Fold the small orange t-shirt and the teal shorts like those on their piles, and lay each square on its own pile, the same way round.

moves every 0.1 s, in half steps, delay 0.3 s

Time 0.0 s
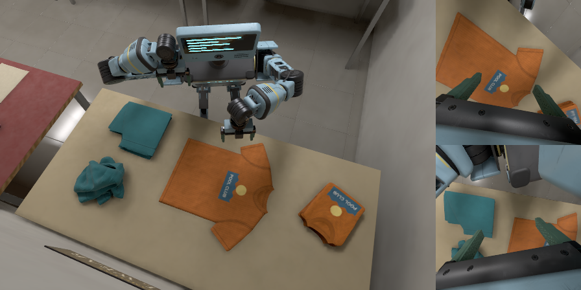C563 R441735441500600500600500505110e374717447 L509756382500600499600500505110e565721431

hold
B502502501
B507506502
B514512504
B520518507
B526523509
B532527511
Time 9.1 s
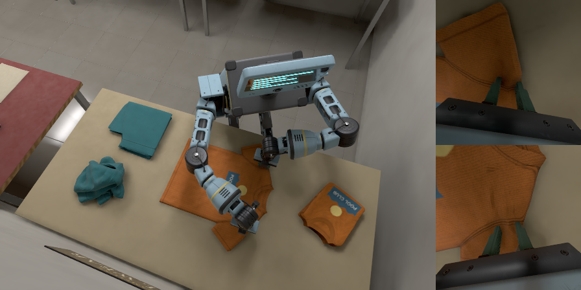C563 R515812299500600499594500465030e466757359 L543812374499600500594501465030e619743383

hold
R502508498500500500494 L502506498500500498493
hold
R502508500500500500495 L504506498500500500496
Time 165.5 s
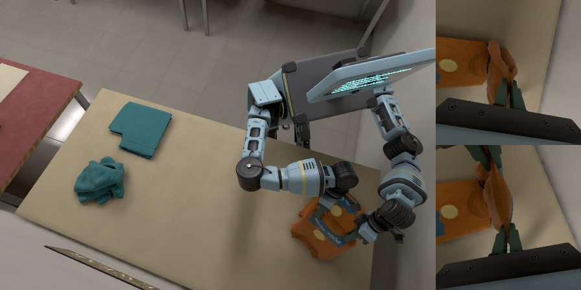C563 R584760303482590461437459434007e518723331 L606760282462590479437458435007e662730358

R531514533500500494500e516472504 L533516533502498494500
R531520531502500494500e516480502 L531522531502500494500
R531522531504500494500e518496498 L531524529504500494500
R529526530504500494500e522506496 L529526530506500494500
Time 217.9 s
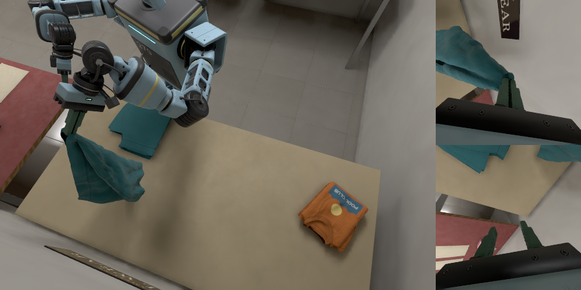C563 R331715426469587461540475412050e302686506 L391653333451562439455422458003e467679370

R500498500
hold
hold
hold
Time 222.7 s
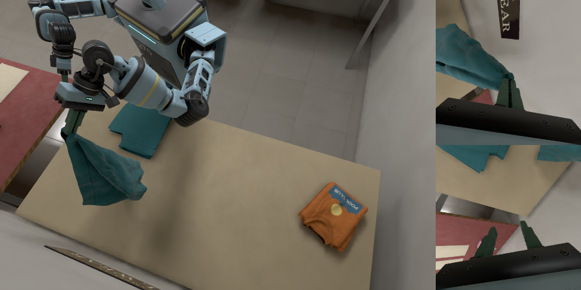C563 R331715426469587461540475412050e302686506 L391653334451562438455421458003e467679371

hold
hold
hold
hold
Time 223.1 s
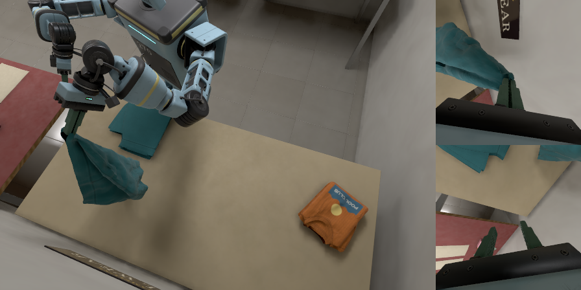C563 R331715426469587461540475412050e302686506 L391653334451562438455421458003e467679371

hold
hold
hold
hold
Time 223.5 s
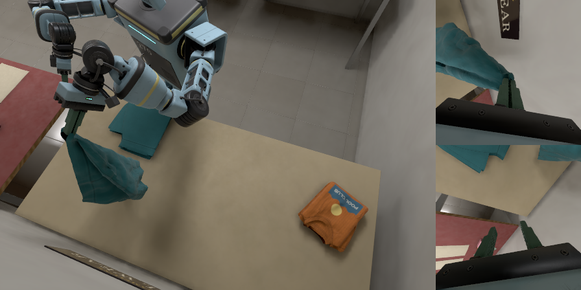C563 R331715426469587461540475412050e302686506 L391653334451562438455421458003e467679371

hold
hold
hold
hold
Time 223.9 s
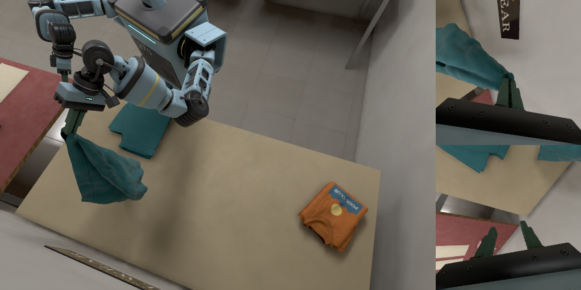C563 R331715426469587461540475412050e302686506 L391653334451562438455421458003e467679371

hold
hold
hold
hold
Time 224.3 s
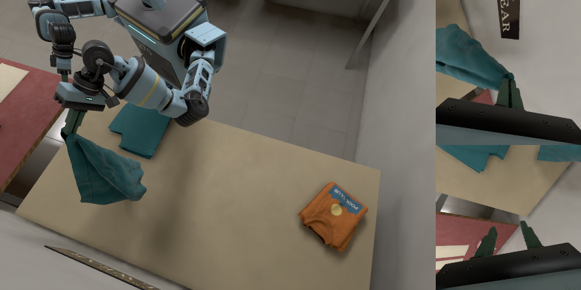C563 R331715426469587461540475412050e302686506 L391653334451562438455421458003e467679371

hold
hold
L488494508500504500500
L474490514498508502500
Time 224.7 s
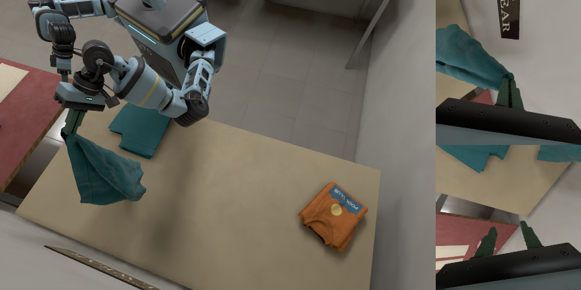C563 R331715426469587461540475412050e302686506 L391653334451562438455421458003e467679371

L456486523498510504500
L444482527498514504500
L441480531496516502500
L443480533496518504500
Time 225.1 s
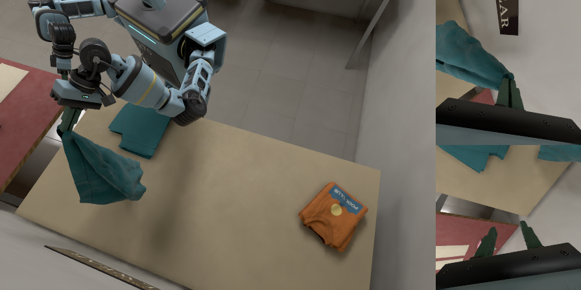C563 R331715426469587461540475412050e302686506 L387652336448561440454421460003e466678371

L443480535496518504500
L447480535496518504500
L449480537496520504500
L455482539498522506500
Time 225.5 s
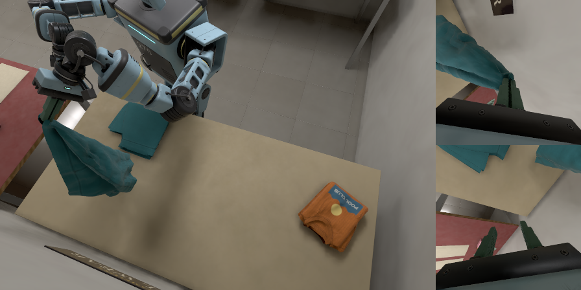C563 R331715426469587461540475412050e302686506 L374648342440559446451419467003e457676373

L465484541496522506500
L477486538496522504500
L489488532498522504500
L496492522500522502500
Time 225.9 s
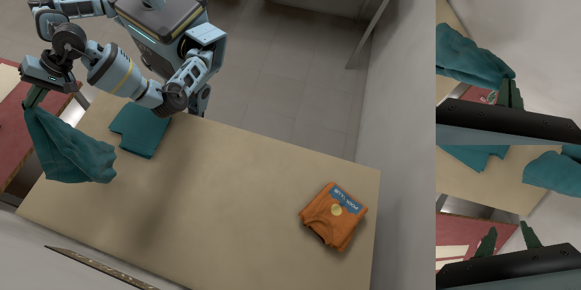C563 R331715426469587461540475412050e302686506 L365644350431556454449417476003e450674375

L500494516500524502500
L498494516500524502500
L498496518500522502500
L498496518500522502500
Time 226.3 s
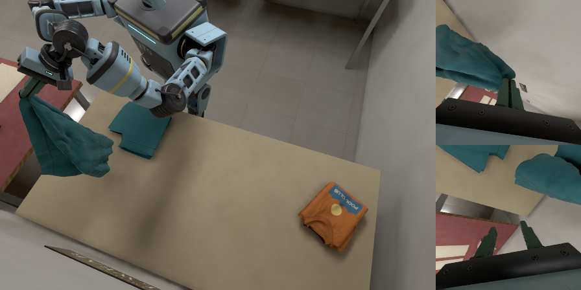C563 R331715426469587461540475412050e302686506 L361642357423554467447416487003e449674375

L498494518500522502500
L498494518500522502500
L498494518500524502500
L498494516500524502500
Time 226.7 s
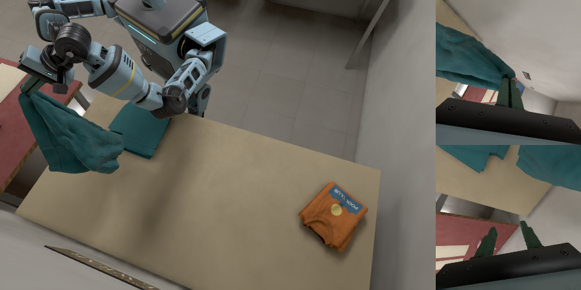C563 R331715426469587461540475412050e302686506 L361641361417553481447415496003e449676375

L498496516498522502500
L498496516498522502500
L498496516500522502500
L500496518502522502500
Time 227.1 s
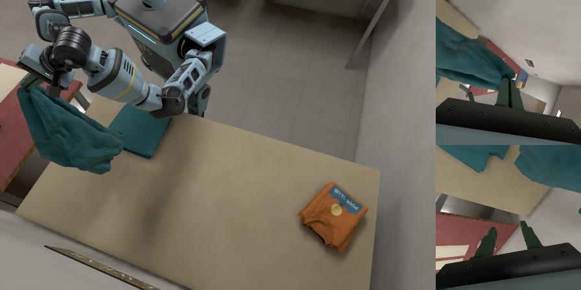C563 R331715426469587461540475412050e302686506 L360640364415552496448415505003e448676375

L500496518500522502500
L498496516500522502500
L498496516500522502500
L498496516500522502500
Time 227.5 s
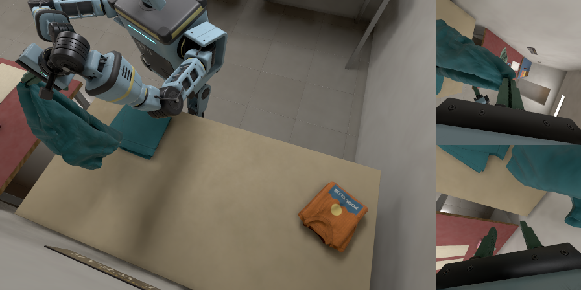C563 R331715426469587461540475412050e302686506 L360640368415551510450414514003e446677376

L498496516500524502500
L500496516500522502500
L500498514500520502500
L500498514500518502500
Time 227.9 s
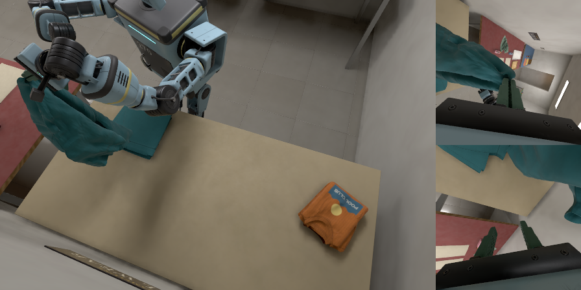C563 R331715426469587461540475412050e302686506 L359639372417550524454414522003e444676377

L500498510500514500500
L500498506500508500500
L500498504500504500500
hold
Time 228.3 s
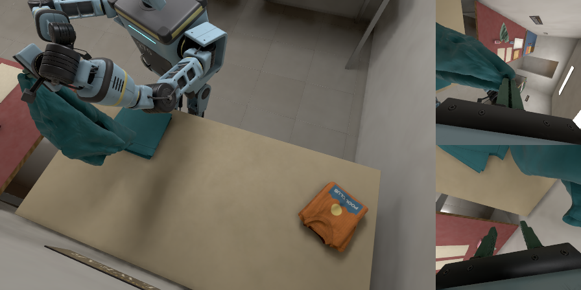C563 R331715426469587461540475412050e302686506 L359639375421549536459413528003e441675378

hold
hold
hold
hold
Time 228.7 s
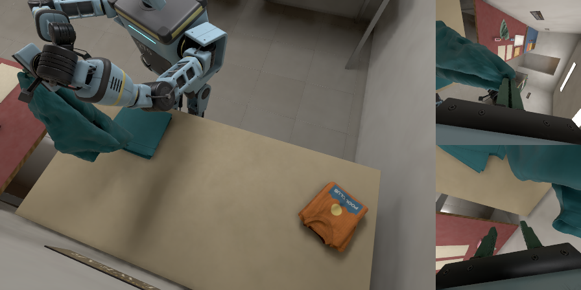C563 R331715426469587461540475412050e302686506 L359639375422550539459414530003e440674379

hold
B499501501
B497504502
B494508504
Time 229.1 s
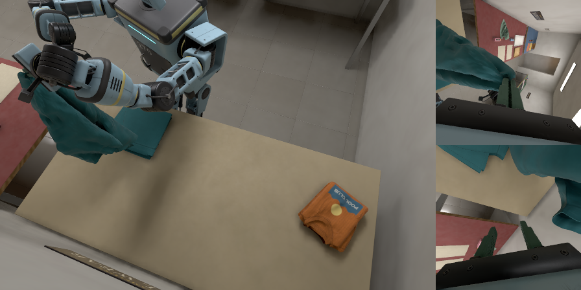C563 R331715426469587461540475412050e302686506 L359639375422550538459414530003e440674379

B492512507
L506498500 B489515509
B487517511
B485520512
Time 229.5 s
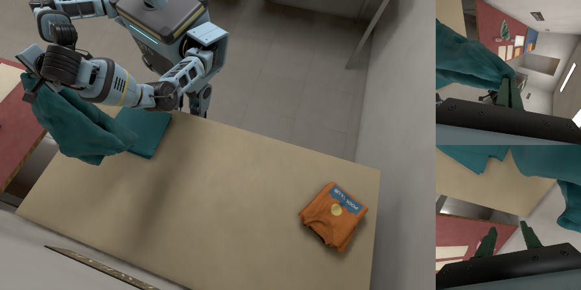C563 R334715425469587461541475412050e304686505 L363639374422550538459414529003e443674379

B483523514
B481526516
B479529518
B477531518
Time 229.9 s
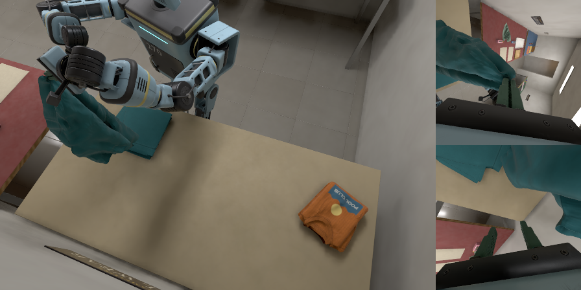C563 R346715421471587460544475414050e313686500 L377639371421550535458414528003e456674379

B475532519
B474534521
B473535522
B473536522
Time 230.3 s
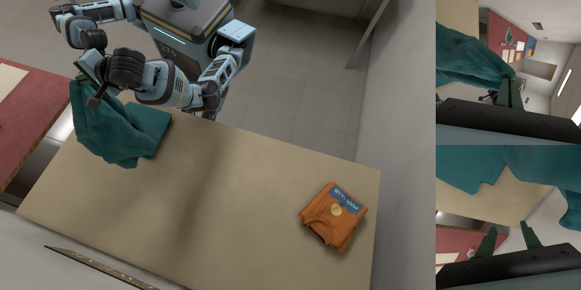C563 R367715415473587459549475416050e328686493 L400639367419550531457414525003e477674379

B472537522
B472538523
B472538523
B471537523
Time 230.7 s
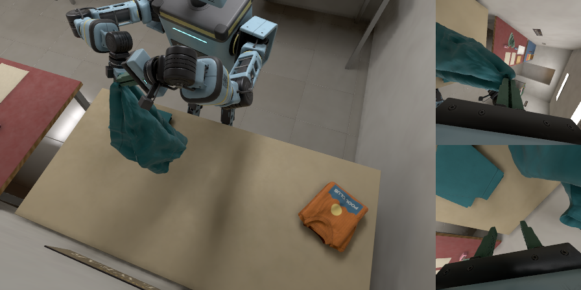C563 R392715410476587457554475420050e348686485 L429639365417550525455414522003e504674382

B472537523
B473536522
B474535521
B474534521
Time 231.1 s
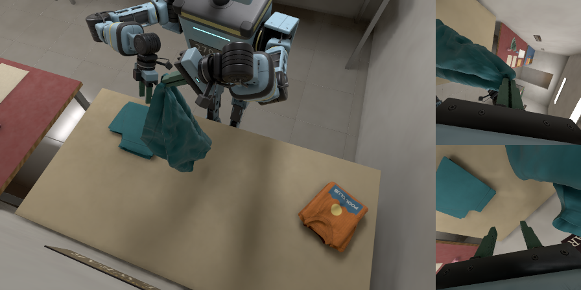C563 R416715407478587455559475423050e370686478 L456639364416550520454414520003e533674386

B476532520
B477530518
B479528517
B481525515
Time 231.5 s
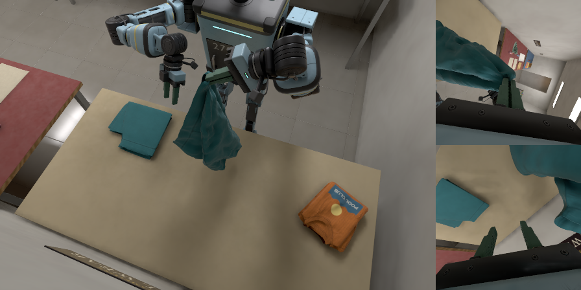C563 R445715405482587454565475428050e391686473 L487639365414550513452414516003e560674392

B483523514
B485520512
B488517510
B490514508
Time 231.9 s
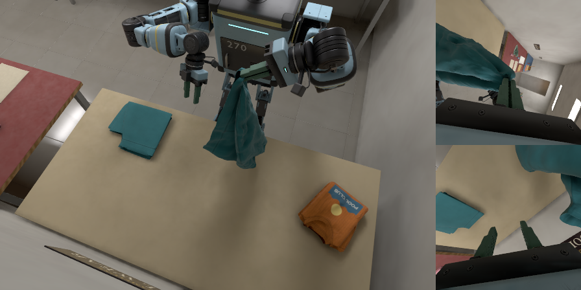C563 R464715405484587453568475431050e407686470 L509639368414550509452414514003e581674399

B492510507
B495507505
B497504502
hold
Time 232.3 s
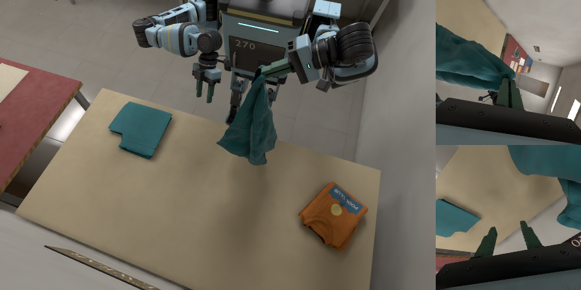C563 R476715406485587452570475433050e418686469 L521639369413550507451414512003e593674403

hold
hold
hold
hold
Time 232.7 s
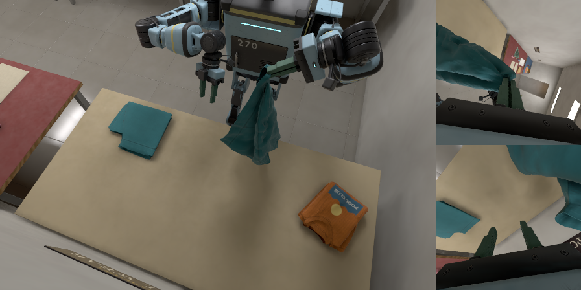C563 R478715406486587452571475434050e421686469 L524639370413550506451414512003e597674404

hold
hold
hold
hold
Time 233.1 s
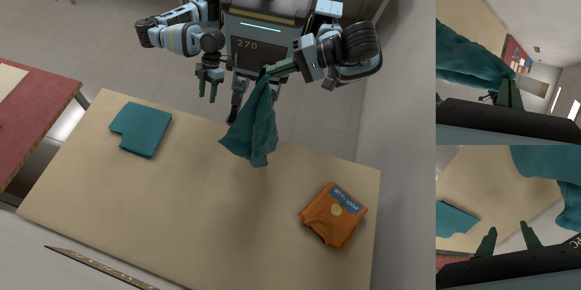C563 R478715406486587452571475434050e421686469 L524639370413550506451414512003e597674404

hold
hold
hold
hold
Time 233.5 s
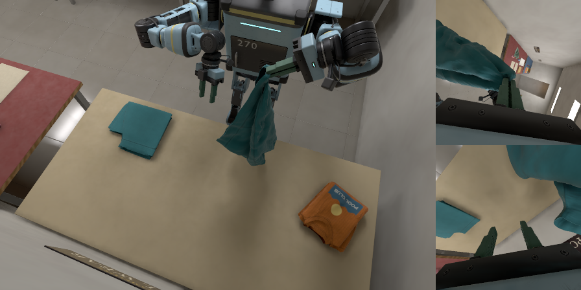C563 R478715406486587452571475434050e421686469 L523639370413550506451414512003e597674404

hold
hold
hold
hold
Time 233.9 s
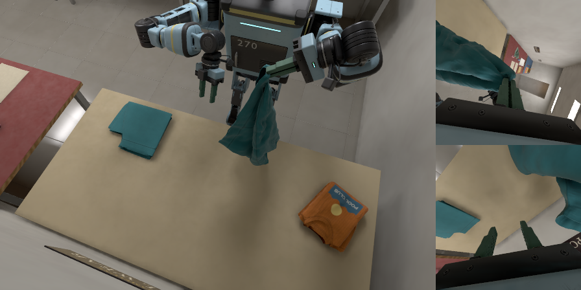C563 R478715406486587452571475434050e421686469 L524639370413550506451414512003e597674404

hold
hold
hold
hold
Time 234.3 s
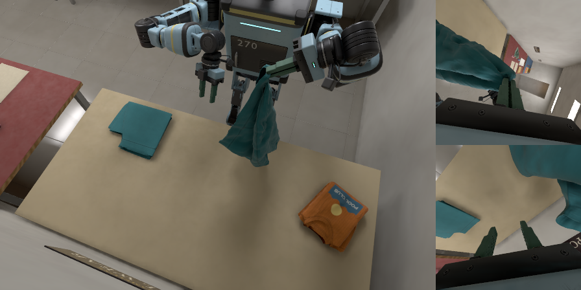C563 R478715406486587452571475434050e421686469 L524639370413550506451414512003e597674404

hold
hold
hold
hold
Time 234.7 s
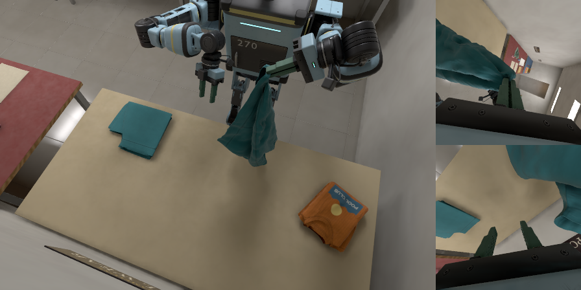C563 R478715406486587452571475434050e421686469 L524639370413550506451414512003e597674404

hold
hold
hold
hold
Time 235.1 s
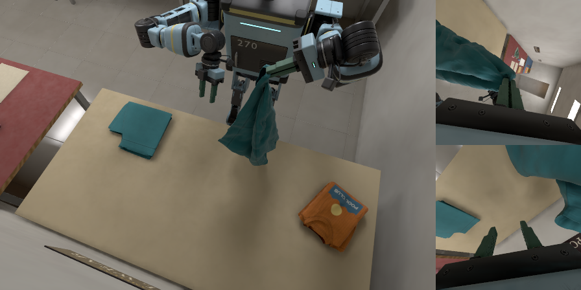C563 R478715406486587452571475434050e421686469 L524639370413550506451414512003e597674404

hold
hold
hold
R496502498500504494500
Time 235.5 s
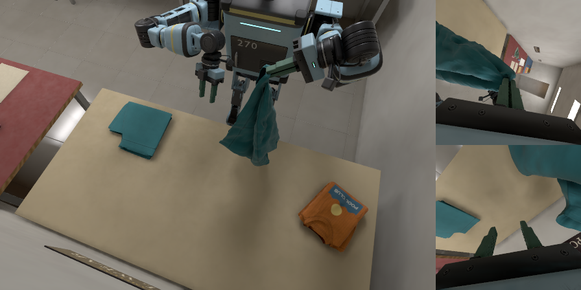C563 R478715406486587452571475434050e421686469 L524639370413550506451414512003e597674404

R492502496500508488503
R490504494500510480500
R488506490500514474500
R486508488500516472500
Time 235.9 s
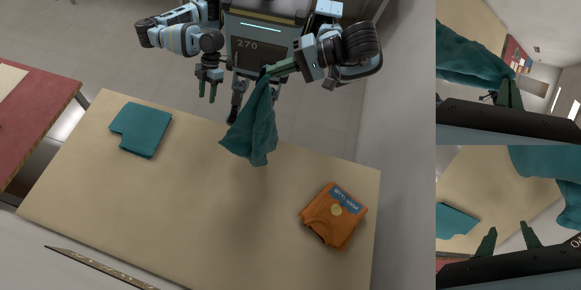C563 R477715406487587452569474433050e420686469 L524639370413550506451414512003e597674404

R488508486500516474500
R490506486500516474500
R492506486500516472504
R494506486498516472500
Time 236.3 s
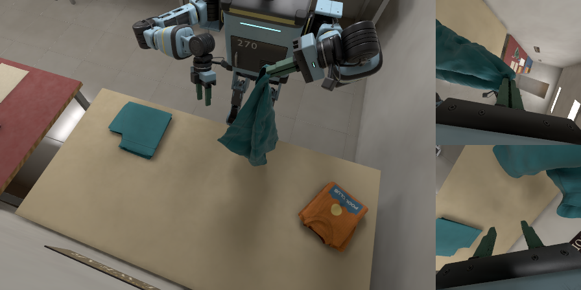C563 R474716403499588453554461426053e417690473 L523639370413550506451414512003e597674404

R494508486498516474500
R496506484500516474500
R498506482500516472503
R500506482500516472500
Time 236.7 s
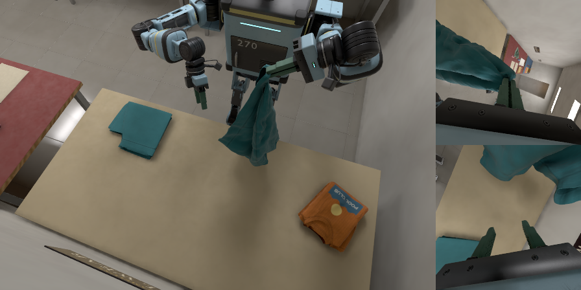C563 R473718401510587452538452421057e414695476 L524639370413550506451414512003e597674404

R500506484500514474500
R500506486506510472500
R502506486510506472500
R502506486512504472500
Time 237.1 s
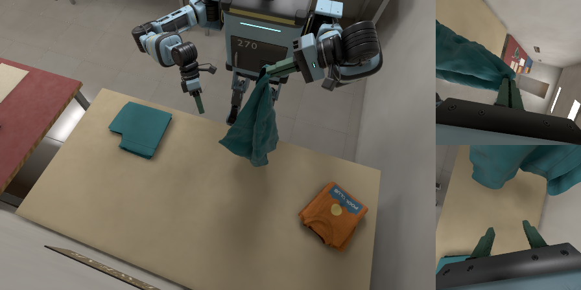C563 R472719396523583449515446417060e412700478 L524639370413550506451414512003e597674404

R504504486512502472503
R504504486512502472500
R504504486512502472500
R506504484511504470500
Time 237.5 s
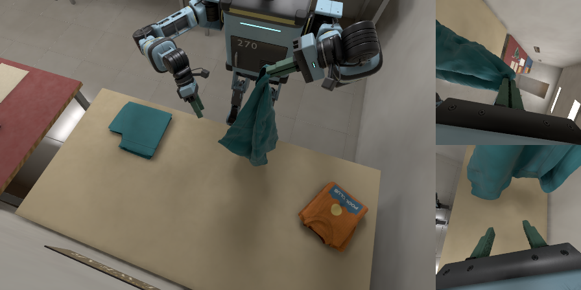C563 R473720393538580454499450413062e412704478 L524639370413550506451414512003e597674404

R506506482511504470500
R506506482512502472500
R508504482514502472504
R508504482514504472500
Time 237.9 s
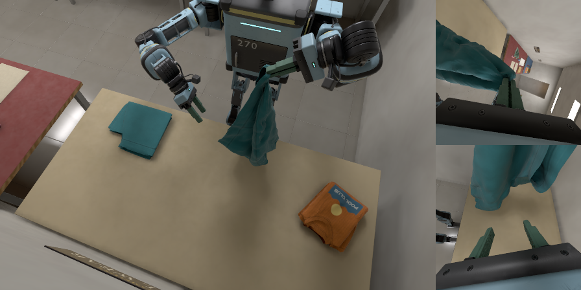C563 R474721390555573460487460409063e413708477 L524639370413550506451414512003e597674404

R508506482512504472500
R508504482512504472500
R508504482511504470500
R510504480511504470500
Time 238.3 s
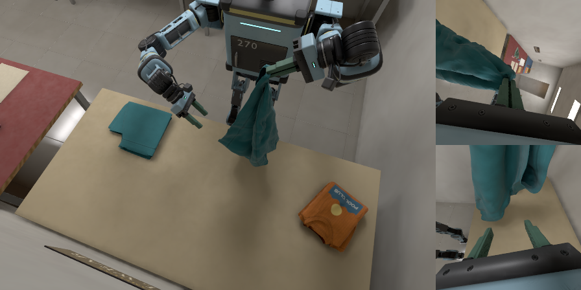C563 R475723386569564465477473406067e416713474 L524639370413550506451414512003e597674404

R512506480512504472503
R512504482510502474500
R510504484510502478500
R508504488508502484500
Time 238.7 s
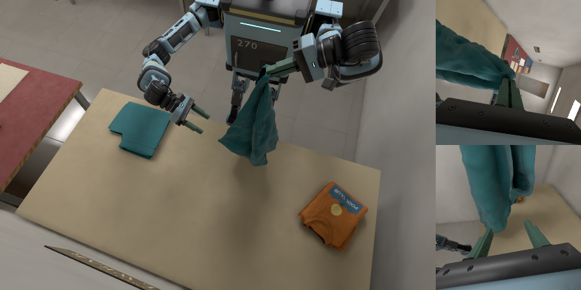C563 R477724381581550468470488405067e420718472 L523639370413550506451414512003e597674404

R504502492506502488500
R502500496
hold
hold
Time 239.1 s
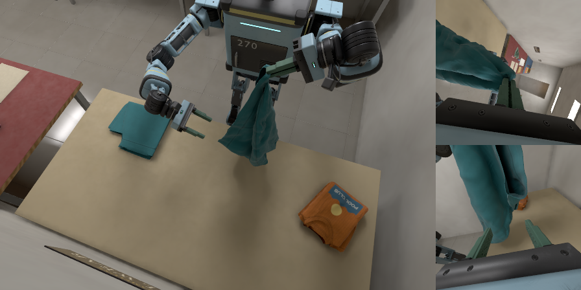C563 R479725378587539469467499406070e424722469 L524639370413550506451414512003e597674404

hold
hold
R508494496500500500495
R520486490500500500484
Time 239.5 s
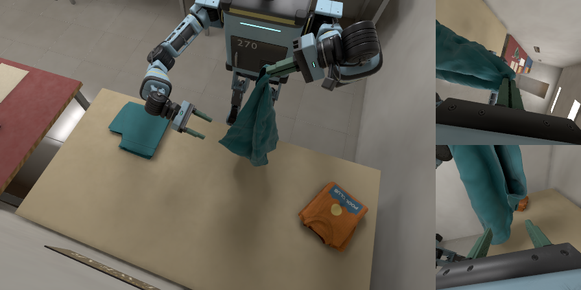C563 R479725378587538469467500406070e424723469 L524639370413550506451414512003e597674404

R532476483
R540470481500500500488
R542470479
R542470479498500500491
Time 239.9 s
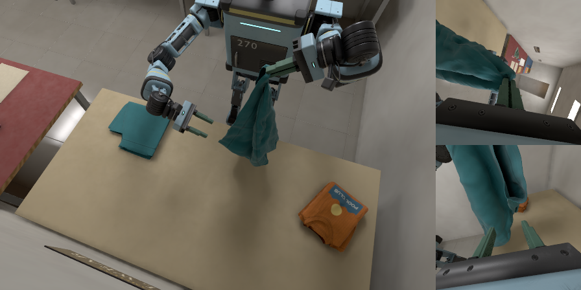C563 R482722376587538469467500406054e425722467 L523639370413550506451414512003e597674404

R538472481
R534474483500500500496
R526480488
R518486492
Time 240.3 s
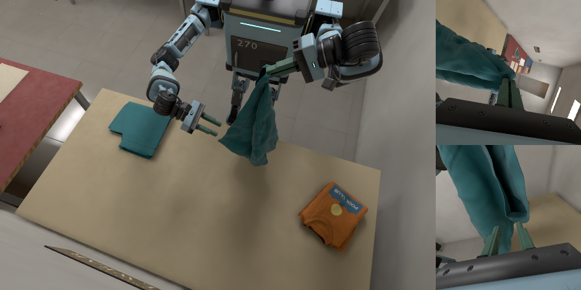C563 R491716371587538469467500406034e430718462 L524639370413550506451414512003e597674404

R508494496
hold
hold
hold
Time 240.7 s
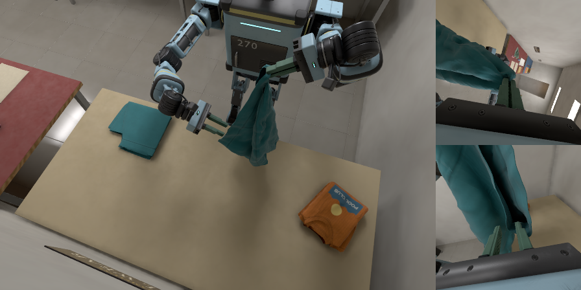C563 R496712369587538469467500406030e434715458 L524639370413550506451414512003e597674404

hold
R506502500
R512504498
R518508496
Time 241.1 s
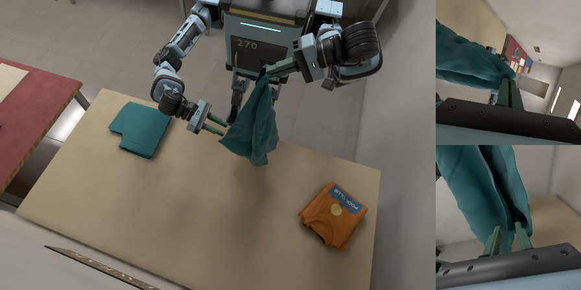C563 R496712369587538469467500406030e434715458 L524639370413550506451414512003e597674404

R522510496
R526510496
R524510494
R518508496
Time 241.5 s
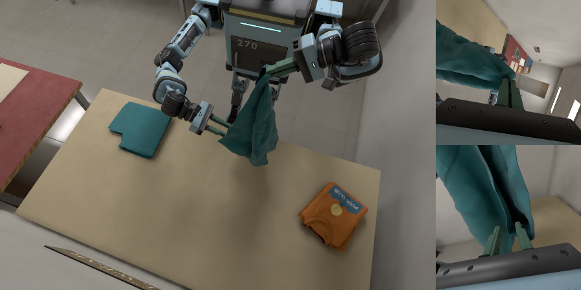C563 R499713368587538469467500406030e435715457 L524639370413550506451414512003e597674404

R510504498
R504502500
hold
hold
